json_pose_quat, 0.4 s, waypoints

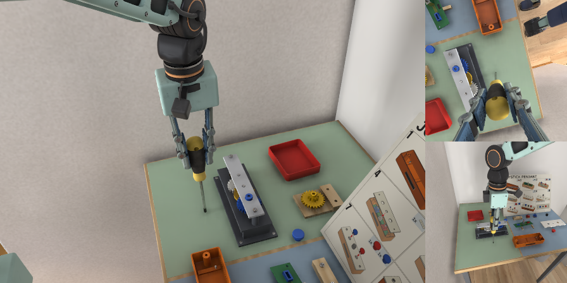R 427 276 170, 0 0 -100, -100 1 0, 31. Base. Camera 362 -263 652, 14 76 -64, 97 -24 -7
{"arm": {"position": [0.427, 0.276, 0.170], "rotation": [0.002, -0.703, 0.711, -0.002], "gripper": 0.031}, "base": [0.000, 0.000, 0.000]}

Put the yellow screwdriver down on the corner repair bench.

{"arm": {"position": [0.426, 0.367, 0.110], "rotation": [0.001, -0.704, 0.710, 0.002], "gripper": 0.026}}
